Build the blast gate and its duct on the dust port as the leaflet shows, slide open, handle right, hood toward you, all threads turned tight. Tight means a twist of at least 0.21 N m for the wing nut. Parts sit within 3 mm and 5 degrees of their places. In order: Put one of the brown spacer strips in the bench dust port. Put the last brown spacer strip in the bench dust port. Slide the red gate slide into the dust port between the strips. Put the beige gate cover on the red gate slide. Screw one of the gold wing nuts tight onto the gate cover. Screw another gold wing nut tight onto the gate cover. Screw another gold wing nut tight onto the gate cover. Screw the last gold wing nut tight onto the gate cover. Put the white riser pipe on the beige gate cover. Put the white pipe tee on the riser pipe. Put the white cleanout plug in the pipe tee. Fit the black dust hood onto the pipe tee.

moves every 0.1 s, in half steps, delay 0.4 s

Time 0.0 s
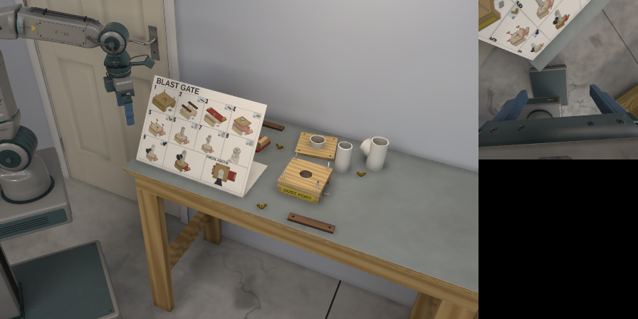C537 R416678538499600500539500408110e329612536

hold
R500496500
R500490500e500490500
R500478500e500476500
R500468500e500464500
R500458500e500458500
R500450500e500456500
R500444500e500456500
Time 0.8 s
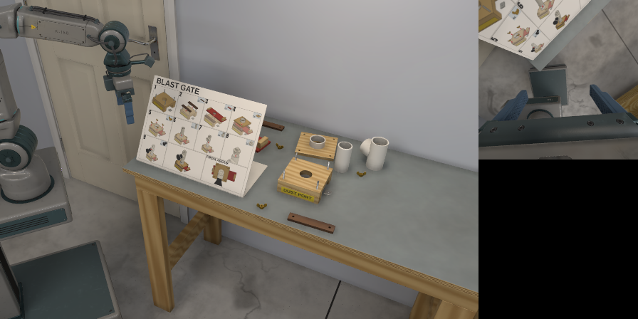C537 R416676538499600500539500408110e329611536

R500450500e500456500
R500456500e500456500
R500458500e500456500
R500456500e500456500
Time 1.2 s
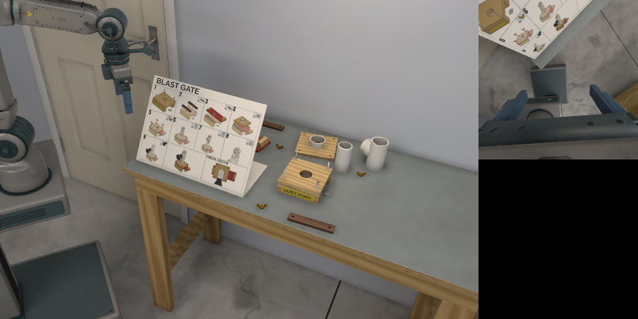C537 R416667538499600500539500408110e329603536

R500456500e500456500
R500454500e500456500
R500458498e500456500
R500458498e500456500
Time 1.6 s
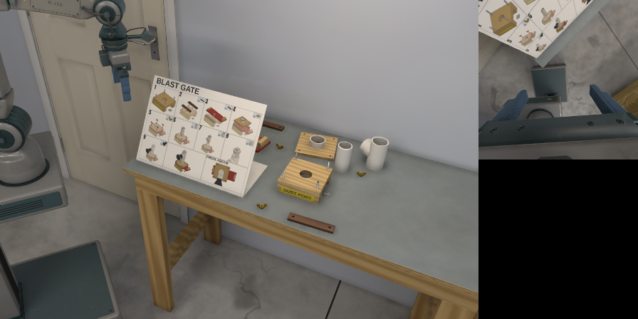C537 R416657538499600500539500408110e329594536

R500458500e500456500
R500456500e500456500
R500456500e500456500
R500456500e500456500
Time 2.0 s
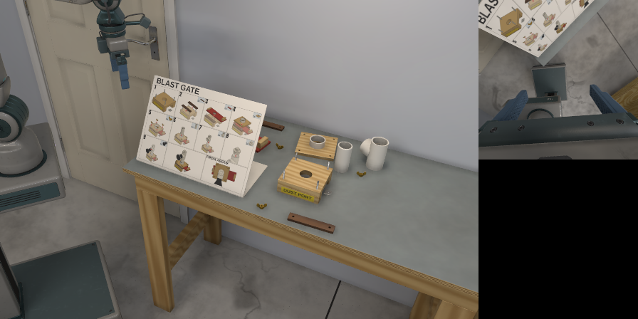C537 R416648538499600500539500408110e329585536

R500456500e500456500
R500456500e500456500
R500458500e500456500
R500458500e500456500
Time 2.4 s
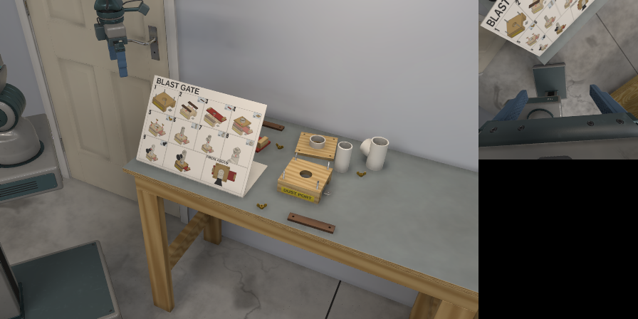C537 R416639538499600500539500408110e329575536

R500464500e500456500
R500472500e500460500
R500484500e500476500
hold
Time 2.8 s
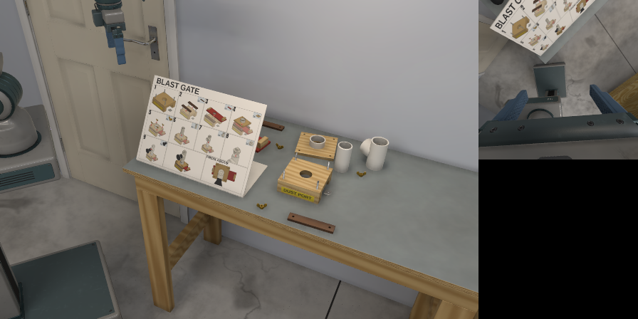C537 R416630538499600500539500408110e329566536

hold
hold
hold
B500500499
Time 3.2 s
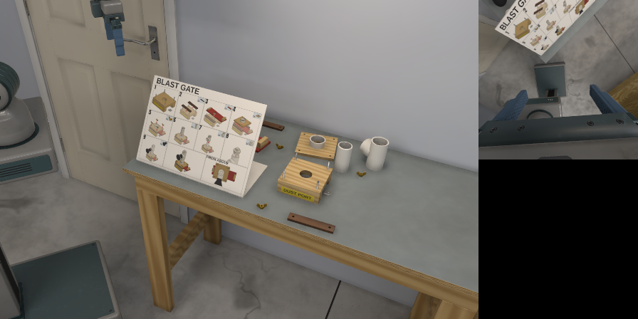C537 R416625538499600500539500408110e329558536

B500500493
B500500483
B500500472
R500500498 B500500462
B500500453
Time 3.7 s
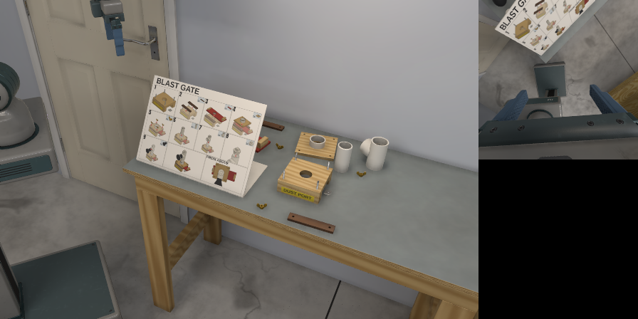C537 R416625538499600500539500408110e329559536

B501500445
B501500438
R500500498 B501500431
B500500425
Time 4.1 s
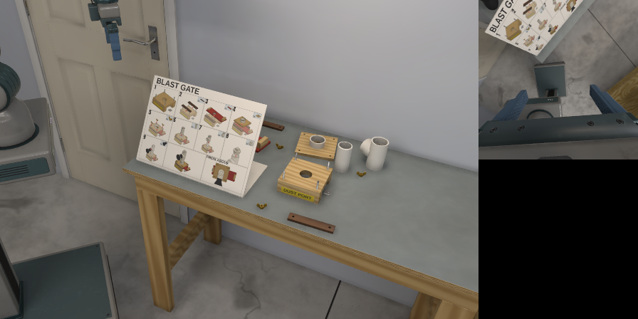C537 R417625530499600500531500405110e330559535

R500498498 B500500421
B500500418
B501500415
B501500413
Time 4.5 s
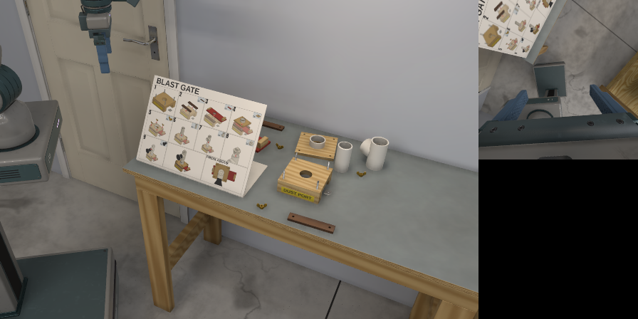C537 R415625511499600500514500401110e330559533

B501500414
B500500416
B500500419
B501500422
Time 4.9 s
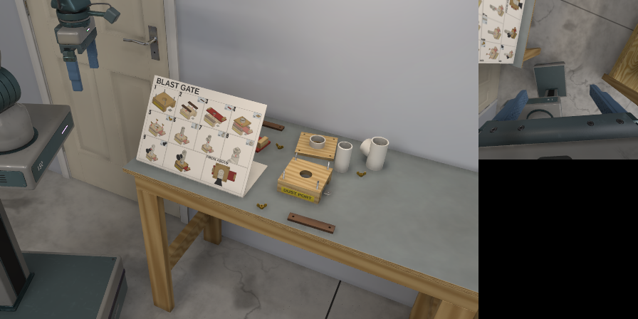C537 R408625488499600500490500401110e331559529

B501500428
B501500434
B500500442
B500500450
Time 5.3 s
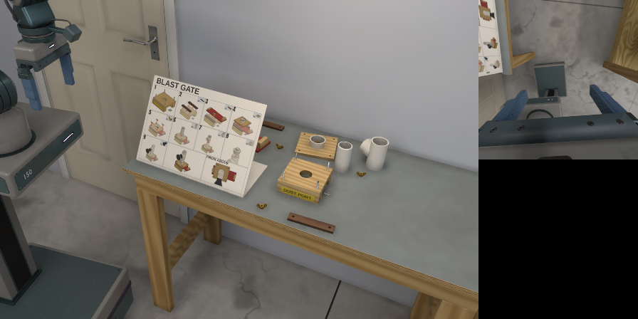C537 R395625467500600500467500406110e330559525

B500500459
R501500501 B500500468
B500500478
B500500488
